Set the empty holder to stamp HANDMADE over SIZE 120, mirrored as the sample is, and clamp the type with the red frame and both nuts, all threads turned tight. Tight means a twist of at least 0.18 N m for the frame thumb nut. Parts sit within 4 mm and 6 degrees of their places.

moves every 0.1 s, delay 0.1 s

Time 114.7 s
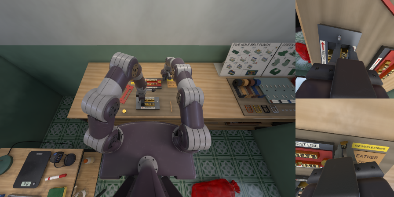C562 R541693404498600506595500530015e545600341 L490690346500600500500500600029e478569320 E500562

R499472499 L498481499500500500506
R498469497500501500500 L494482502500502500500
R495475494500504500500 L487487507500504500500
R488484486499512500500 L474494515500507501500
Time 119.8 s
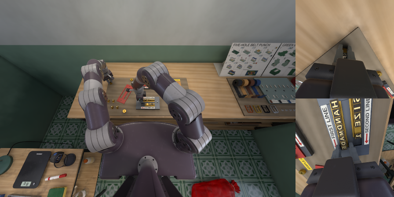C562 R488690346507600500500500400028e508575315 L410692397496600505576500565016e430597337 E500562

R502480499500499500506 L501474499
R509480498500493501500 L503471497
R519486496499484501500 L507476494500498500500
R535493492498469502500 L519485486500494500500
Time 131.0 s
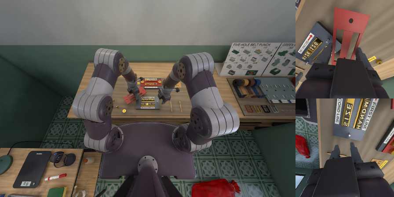C562 R533679339495600500458498591035e540559308 L476682353499600501446499584076e467564320 E500562

R574494503501481496500 L546499476499531499500
R562495502500484497500 L540499480500527499500
R544496502500488497500 L529499485500519499500
R527497501500492497500 L517499491500512499500
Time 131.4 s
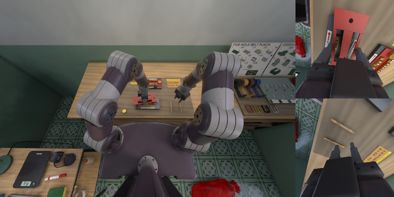C562 R563677340497600500434498575035e557558308 L495682344500600500489500599076e480564314 E500562

R512499500 L507501496
R503500500 L502502498500502500500
hold
hold
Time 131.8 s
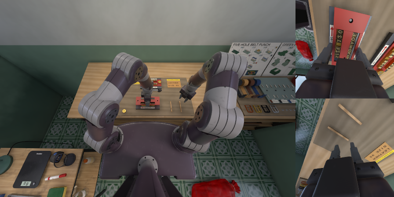C562 R571677341500600500429500571035e561559308 L500683341500600500500500600076e483564313 E500562

hold
hold
hold
R498499499 L497499500
hold
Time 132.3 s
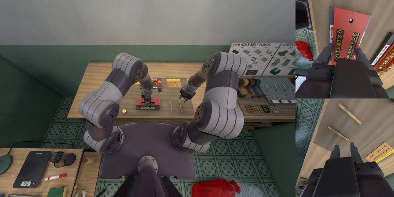C562 R571677341500600500429500571035e561559308 L500683341500600500500500600076e483564313 E500562

L498499499
hold
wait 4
L500501499
L500503498
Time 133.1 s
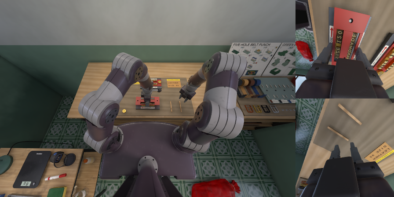C562 R570677341500600500429500571035e560559308 L500683341500600500500500600076e483565313 E500562

L500503498500500499500
L499502499
L499502500
L500502500
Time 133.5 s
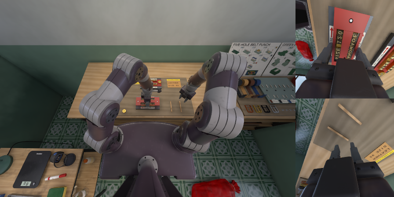C562 R570677341500600500429500571035e560559308 L500684341501600500500500600076e483566314 E500562

L500501499
L500501498
L499501499
L499501500
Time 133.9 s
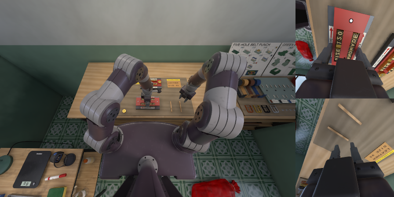C562 R570677341500600500429500571035e560559308 L500686341501600500500500600076e483566314 E500562

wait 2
L499499499
hold
L499500499
L499503499
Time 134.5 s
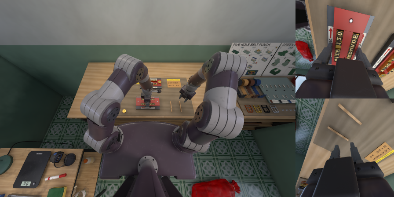C562 R570677341500600500429500571035e560559308 L500686341501600500500500600076e483567315 E500562

L499506499
L497504499
L496501498
L497500497
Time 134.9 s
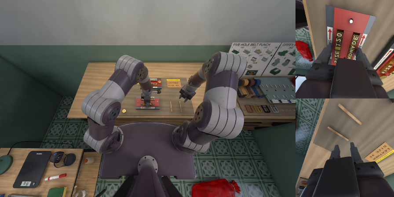C562 R570677341500600500429500571035e560559308 L500688341501600500500500600076e483569316 E500562

R498498499 L499501496
L500501498
L500500500
L499501500
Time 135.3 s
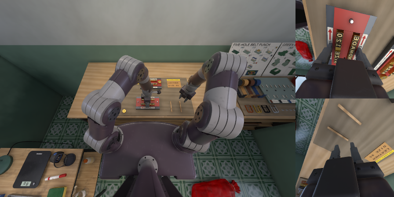C562 R570676341500600500429500571035e560558308 L500689341501600500500500600076e484569316 E500562

L498501499
hold
hold
hold
L499500498500500500512
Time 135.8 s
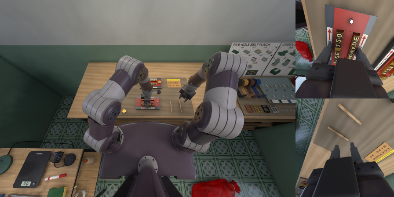C562 R570677341500600500429500571035e560558308 L500690341501600500500500600076e484569316 E500562

hold
hold
hold
L499493500
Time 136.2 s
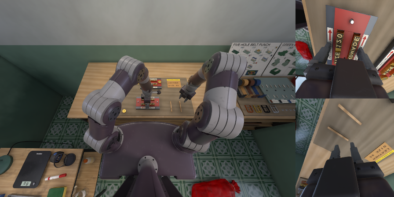C562 R570677341500600500429500571035e560558308 L500690341501600500501500600088e484570316 E500562

L499483500
L496478504501499500460
R499499499 L492481511501497500460
L483487526501493501473
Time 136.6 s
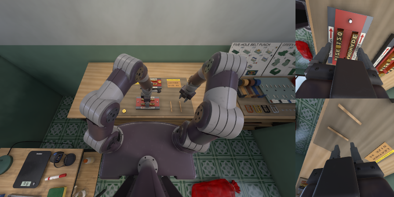C562 R570677341500600500429500571035e560558308 L499684342501600501500499600071e482565314 E500562

L472495543501489501500
L464499558502486501500
L458500566503483502500
L455499570504482502500
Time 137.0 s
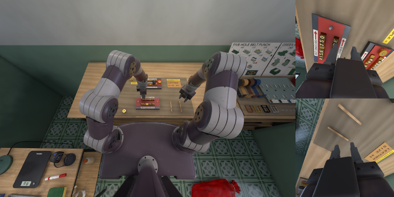C562 R570677341500600500429500571035e560559308 L489681359500600502486498599044e475567321 E500562

L454499572504482501500
L456500569505483501500
L458500564505484502500
L466501551504487501500
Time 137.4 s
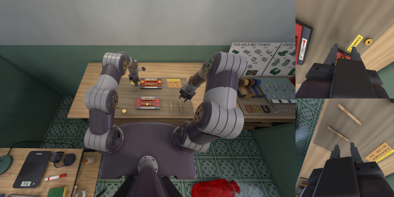C562 R570677341500600500429500571035e560558308 L471681388497600506461494592044e464579333 E500562

L477504535503491501500
L488505519503495501500
L495504508
L499502502
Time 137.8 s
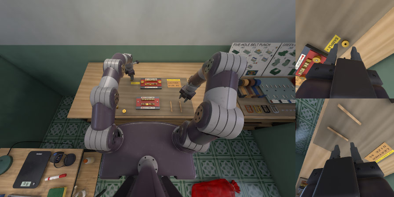C562 R570677340500600500429500571035e561558307 L461683404495600508448490585044e459591339 E500562

hold
L500500499500500500500
hold
hold
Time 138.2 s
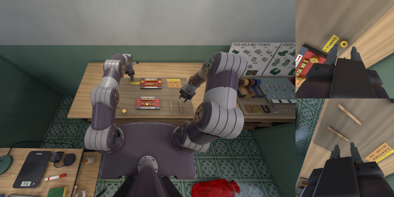C562 R570677341500600500429500571035e560558307 L461683405495599509448490585044e458592340 E500562

L500507498
L500514498
L500518499
L499517500
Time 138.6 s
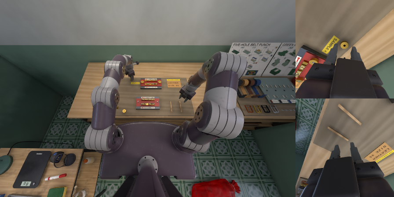C562 R570677341500600500429500571035e560558308 L461687405495599509448490585044e459595340 E500562

L499513500
L499507499
hold
hold
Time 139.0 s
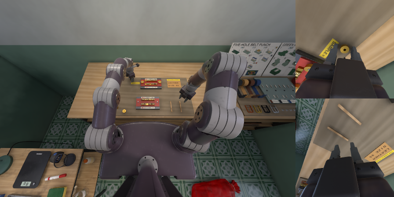C562 R570677340500600500429500571035e560558307 L461692405495599509448490585044e459600341 E500562

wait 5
L500499499
hold
hold
L500499499500500500474
hold
hold
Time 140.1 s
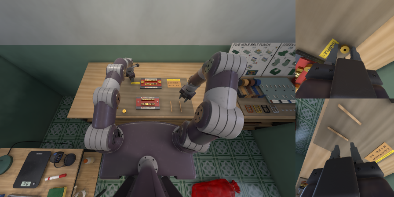C562 R570677341500600500429500571035e560558307 L461692405495599509448490585028e459600341 E500562

hold
L500492499
L500479499
L501470498500500500490
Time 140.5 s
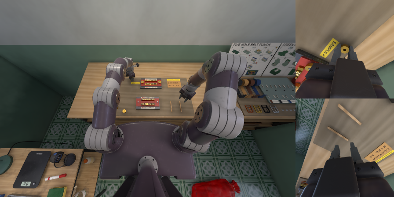C562 R570677340500600500429500571035e560558307 L461690405495599509448490585026e459599341 E500562

L502472495
L508478490500502500500
L517487481499504500500
L529493469498505499500
